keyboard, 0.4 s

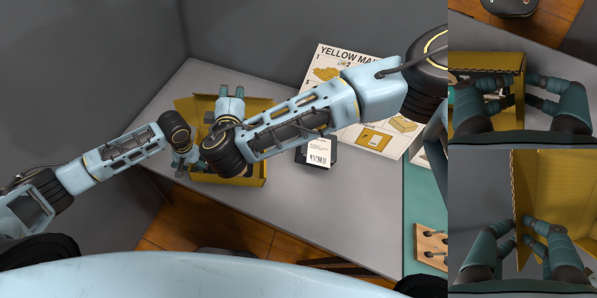R 22 377 381, 10 33 94, -3 95 -32, 0, tips 19 -7 131, 19 7 130, -19 7 130, -19 -7 131. L -107 629 305, 8 100 -1, -99 8 11, 3, tips 19 8 108, 19 -11 109, -19 -11 108, -19 9 108. Base. Head 6 59. Camera 1466, 0 86 51, 100 0 0

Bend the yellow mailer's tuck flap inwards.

R> a1 f16 s9 i8 l1 L> x3
